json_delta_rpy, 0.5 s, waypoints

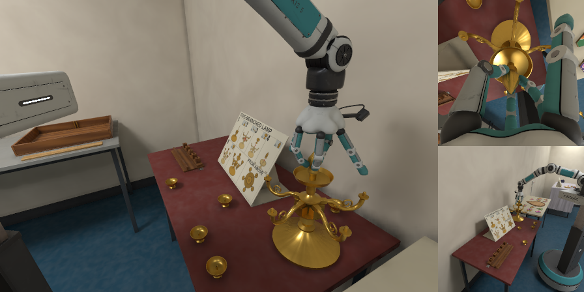R 661 353 278, 0 0 -100, -72 -69 0, 23, tips 0 -19 146, 99 -32 140, 11 16 146, -12 16 146, -89 -29 145. Base. Camera 501 -152 544, -15 91 -40, 99 14 -7

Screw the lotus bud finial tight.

{"arm": {"position": {"x": -0.7, "y": 0.1, "z": 0.6}, "rotation": {"roll": -0.1, "pitch": 0.1, "yaw": -0.5}, "grip": 0.20, "thumb": {"thumb_x": 0.0, "thumb_y": -5.7, "thumb_z": -0.2}, "index": {"index_x": 2.0, "index_y": -1.0, "index_z": -1.0}, "middle": {"middle_x": 3.3, "middle_y": 4.6, "middle_z": -0.4}, "ring": {"ring_x": -2.8, "ring_y": 4.6, "ring_z": -0.4}, "little": {"little_x": -3.0, "little_y": -1.0, "little_z": -1.0}}, "base": {"forward": 0.1, "left": 0.2, "turn_left": 0.0}}
